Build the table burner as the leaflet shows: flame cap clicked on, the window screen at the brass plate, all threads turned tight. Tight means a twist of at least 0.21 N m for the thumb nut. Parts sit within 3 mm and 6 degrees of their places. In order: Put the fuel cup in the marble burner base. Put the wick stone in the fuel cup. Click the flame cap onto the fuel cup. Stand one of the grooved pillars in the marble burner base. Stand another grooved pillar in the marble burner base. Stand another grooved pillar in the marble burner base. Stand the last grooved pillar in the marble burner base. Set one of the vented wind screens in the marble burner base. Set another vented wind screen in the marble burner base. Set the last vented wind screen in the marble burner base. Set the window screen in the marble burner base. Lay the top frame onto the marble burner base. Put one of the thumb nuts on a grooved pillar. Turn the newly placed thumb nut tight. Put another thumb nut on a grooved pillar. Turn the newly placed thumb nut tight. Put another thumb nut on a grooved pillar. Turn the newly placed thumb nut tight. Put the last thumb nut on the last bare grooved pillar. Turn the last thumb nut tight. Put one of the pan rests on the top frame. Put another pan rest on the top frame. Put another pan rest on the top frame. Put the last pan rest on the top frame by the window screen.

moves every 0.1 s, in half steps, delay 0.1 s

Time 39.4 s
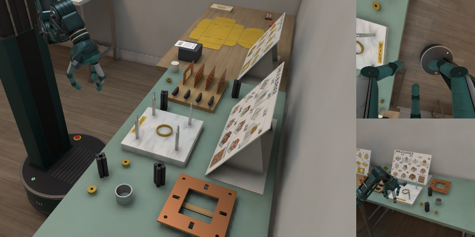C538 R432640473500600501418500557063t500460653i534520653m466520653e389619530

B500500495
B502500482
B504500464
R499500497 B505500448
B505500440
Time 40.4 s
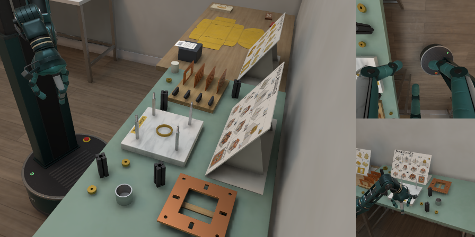C538 R408640454501600501435500576063t500460653i534520653m466520653e381619520

R503500502 B510500507
R503500502499500502500 B521500514
B532500519
B542501524
R509504494 B551501530
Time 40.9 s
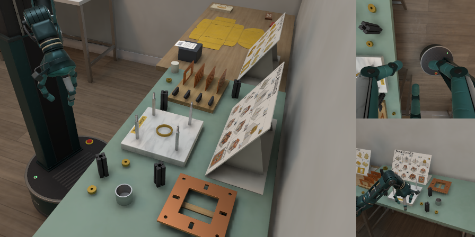C538 R420640450500600500432500574063t500460653i534520653m466520653e389619516

B558502533
B562502535
R503500502 B566502537
B568502538
B567502538
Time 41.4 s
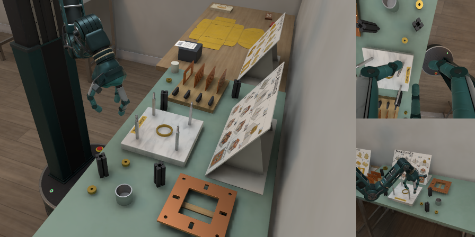C538 R462640440500600500423500564063t500460653i534520653m466520653e420619502

B565502537
B560502535
B554502531
B546502526
B537501520
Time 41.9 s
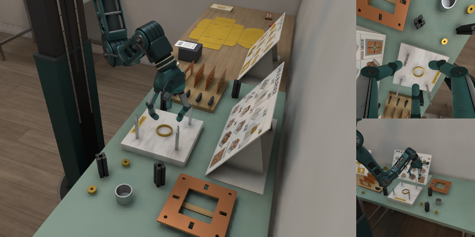C538 R504640436499600500416499554063t500460653i534520653m466520653e455619492

B527501514
R493498500 B517501508
hold
hold
hold
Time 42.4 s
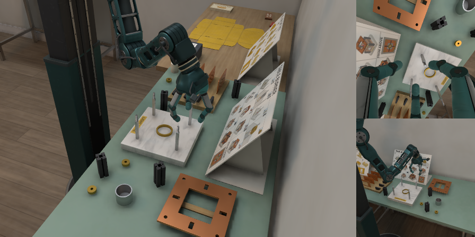C538 R517640435499600500414499550063t500460653i534520653m466520653e469619489

hold
hold
hold
hold
hold
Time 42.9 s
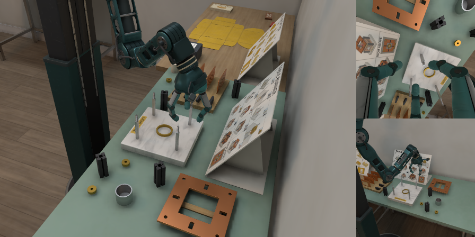C538 R516640436500600500414500550063t500460653i534520653m466520653e468619489

hold
R483488485500504500500 B500500500
R467482466500508500500
R447500441500514500500
R432526425500520500500
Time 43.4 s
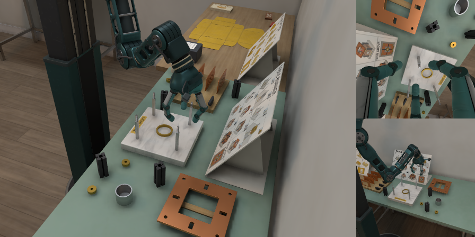C538 R511638431500600500416500554063t500460653i534520653m466520653e468618487

R421538418500526500500
R420540417500530500500
R420540417499532502500
R422540416497532501500
R423542419497530501500
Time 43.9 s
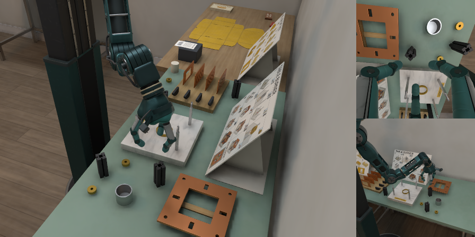C538 R490648409500600501432499574063t500460653i534520653m466520653e461617480

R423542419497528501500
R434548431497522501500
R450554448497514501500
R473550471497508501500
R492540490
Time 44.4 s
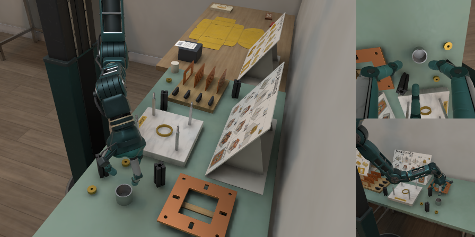C538 R474661391500600501448499586063t500460653i534520653m466520653e456612471

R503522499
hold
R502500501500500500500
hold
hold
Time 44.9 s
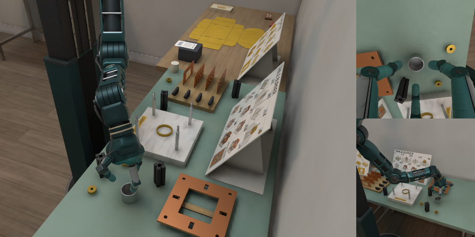C538 R474665391500600500449500586063t500460653i534520653m466520653e456612471

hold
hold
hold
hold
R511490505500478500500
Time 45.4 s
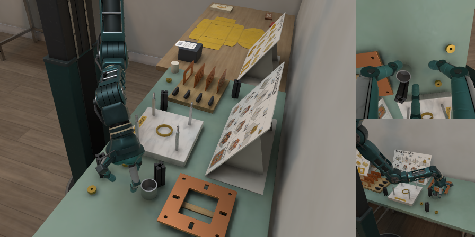C538 R474665390500600500449500586063t500460653i534520653m466520653e456612471

R526482511500452500500
R537492516500428500500
R545510519500414500500
R543524517500414500500
R535532512501426498500
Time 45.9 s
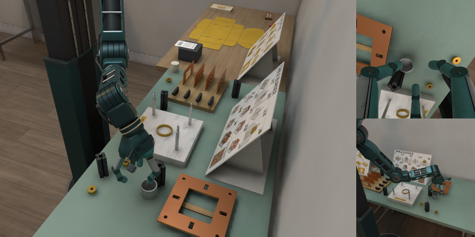C538 R482665394499600500411500545063t500460653i535520653m466520653e456611468

R521536508501452498500
R508534503501478498500
R502522501500494500500
R498508499
hold
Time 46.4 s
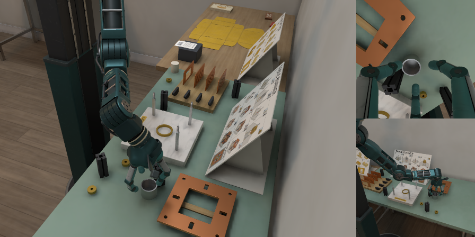C538 R486672395500600500401500517063t500460653i535520653m466520653e458607463

R499500502
hold
hold
R506506501
R510514504
R513520506
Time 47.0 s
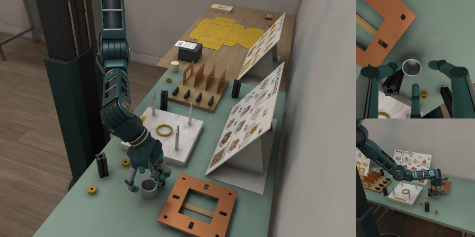C538 R486674396500600500401500517063t500460653i535520653m466520653e458607463

R513524506
R508526503
R503524499
R500520500
R500516500
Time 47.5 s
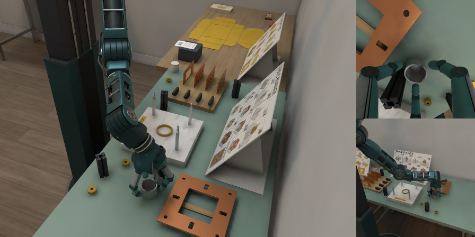C538 R488680397500600500401500517063t500460653i535520653m466520653e459606463

R500508500
hold
hold
Rt500503500i497498500m503498500
Rt500505500i495497500m505497500
Rt500505500
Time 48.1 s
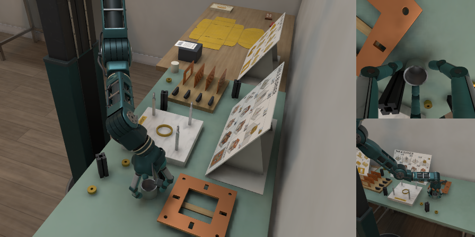C538 R488682397500600500401500517062t500460653i534520653m466520653e459606462

Rt500505500i495497500m505497500
Rt500505500i495497500m505497500
Rt500505500
Rt500505500i498499500m505497500
Rt500503499i496498499m504498499
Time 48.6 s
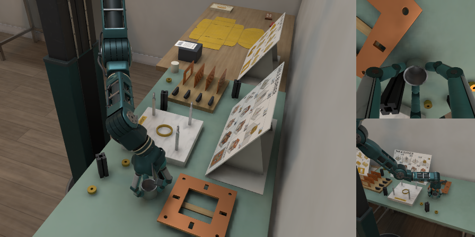C538 R488681397500600500401500517047t500468653i528516653m473516653e459606462

Rt500509497i488493495m512493495
Rt500515494i480488491m519489491
Rt500517494i478487490m521488490
hold
R500496500
R500474500t500515494
R500452500
R500446500
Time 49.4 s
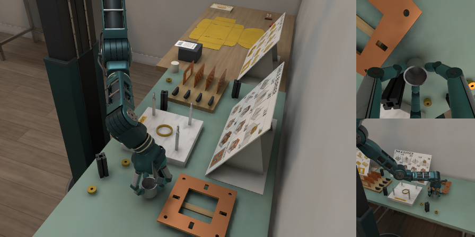C538 R489678396500600500401500517043t500470652i527515652m474515652e459606463

R499454502
R500470500
hold
hold
hold
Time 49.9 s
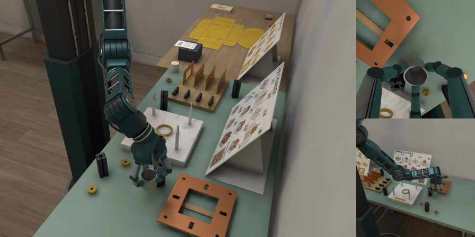C538 R488670397500600500401500517043t500470652i527515652m474515652e459608464

R475484506498512492500
R452464513495524485500
R438442532495526481500
R440428552498518477500
R460434576505502484500
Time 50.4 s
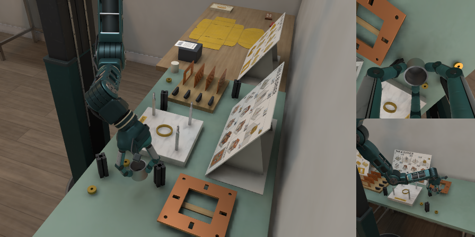C538 R479661401511599496406512531043t500470652i527515652m474515652e453613472

R486450595515488495500
R516480604520480513500
R537502608517476525500
R557502606500476526500
R565494604484476518500
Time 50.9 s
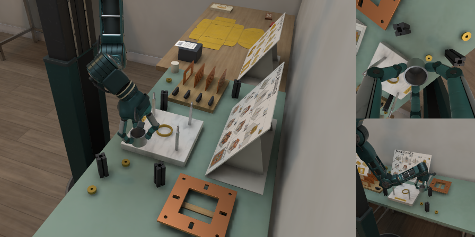C538 R480654427504600508402503520043t500470652i527515652m474515652e452620486

R565504604481478507500
R560520601488482500500
R551538595498486496500i479489490m521489490
R541548586502488497500i479489490m521489490
R528550569504492498500i479489490m521489490
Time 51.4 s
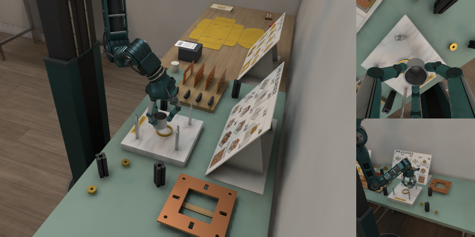C538 R495659453499600497400500503043t500470652i527515652m474515652e452625509

R516546550506494499500i479489490m521489490
R506542528i479489490m521489490
R502534508m521489490
R500520500i479489491m521490490
Ri479489491m521490490
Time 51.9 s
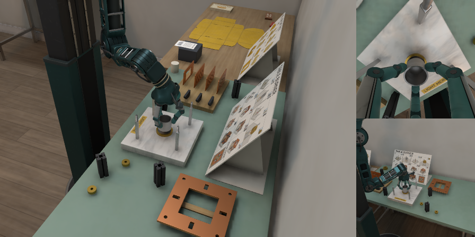C538 R498669463500600499400500499043t500470652i527515652m474515652e448625518

Rm521490490
Ri479489490m521490490
R500498500i479489490m521490490
R500500500i479489490m521490490
R500502500i479489491m521490491
R500506500i479489491m521490491
R500508500i479489490m521490490
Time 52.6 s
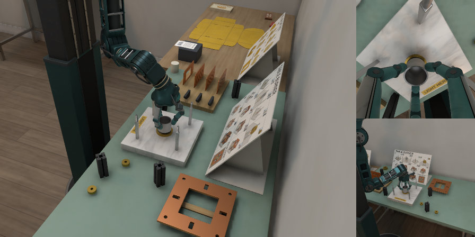C538 R498671462500600499400500499043t500470652i527515652m474515652e447625519

R500508500i479489490m521490490
R500508500i479489490m521490490
R500508500i479489491m521490491
R500508500i479489491m521490491
R500506500i478489491m521490491
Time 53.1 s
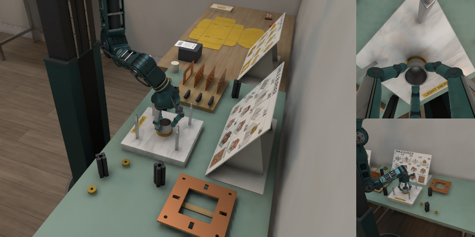C538 R498673462500600499400500499043t500470652i527515652m474515652e447625519

Ri478489490m522490490
Ri478489490m521490490
Ri478489490m521490490
Rt500512496i483492494m517493494
Rt500504499i494497499m506497499
Rt500499500i501500500m499500500
Rt500499500
Rt500498500i501501500m499501500
Rt500498500i502501500m498501500
Rt500495500i504502500m495503500
Ri504502500
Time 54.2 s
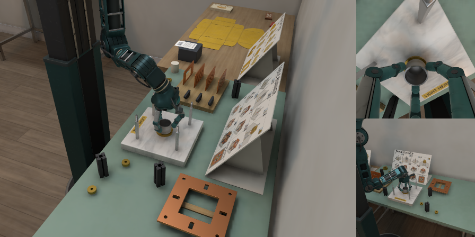C538 R498674462500600499400500499050t500467652i529517653m472516653e447625519

hold
hold
R500496500t500501500i498499500m502499500
R500478500t500505499i493496498m506496498
R502456501500498500500t500501500i499499500m501499500
